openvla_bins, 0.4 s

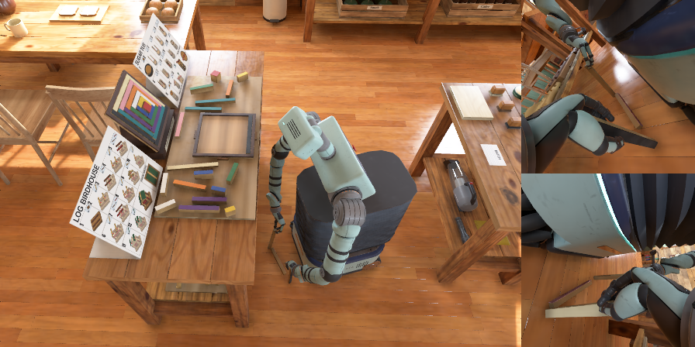R 91 324 2079, -33 80 50, 67 57 -47, 0, tips 9 34 103, 18 35 101, -1 51 106. L 168 528 1951, -4 63 78, 48 69 -53, 27, tips 13 -20 104, 18 -59 105, 3 -59 106. Base. Camera 2048, -1 -60 -80

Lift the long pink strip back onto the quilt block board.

128 128 128 128 128 128 0 128 128 128 128 128 128 128 128 128 128 130 130 127 108 100 86 128 128 128 128 128 128 128 128 128 128 128 128
